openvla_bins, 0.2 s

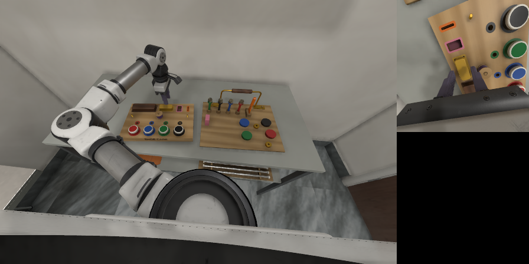R -166 -173 699, 0 55 83, -10 83 -55, 37. Base. Head 4 56. Camera 597, 0 -56 -83

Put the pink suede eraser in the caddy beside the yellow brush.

141 132 124 128 144 151 86 128 128 128 128 128
